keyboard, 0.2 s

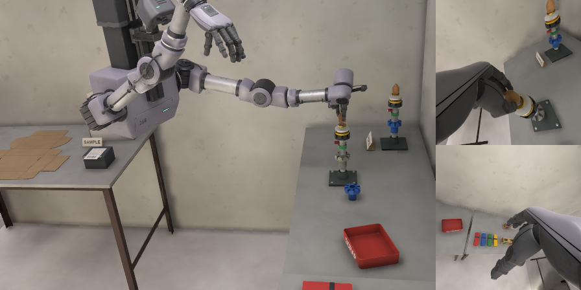R -33 370 1305, 0 100 0, 77 0 -64, 96, tips 15 -12 123, 26 105 124, 5 106 125, -16 106 122, -40 102 103. L 411 862 1892, 0 100 0, 0 0 -100, 24, tips 15 -27 124, 22 -66 125, 5 -65 125, -12 -43 56, -28 -40 51. Base. Camera 1912, -6 44 90, 99 13 0

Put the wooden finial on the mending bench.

L> d1 r8 w10 q2 x15 thumb 0 -2 -1 index -1 1 -1
